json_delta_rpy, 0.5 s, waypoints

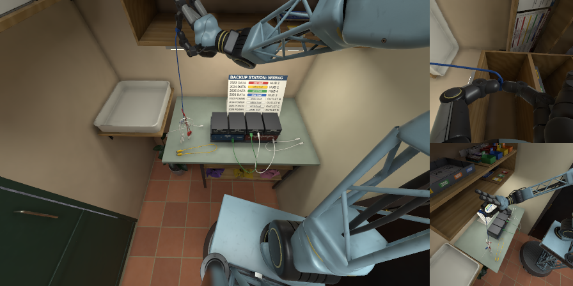R 580 527 671, 30 95 -1, 0 1 100, 3, tips 0 -16 158, 30 126 156, 0 11 159, -30 125 157. Base. Camera 8 223 896, 53 16 -83, 28 -96 0

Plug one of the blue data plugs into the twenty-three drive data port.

{"arm": {"position": {"x": 0.1, "y": 0.1, "z": 0.0}, "rotation": {"roll": 0.2, "pitch": 0.2, "yaw": 0.2}, "grip": 0.00, "thumb": {"thumb_x": 0.0, "thumb_y": 18.4, "thumb_z": -12.3}, "middle": {"middle_x": 0.0, "middle_y": -26.7, "middle_z": -18.5}, "ring": {"ring_x": 0.0, "ring_y": 1.5, "ring_z": -1.5}}}
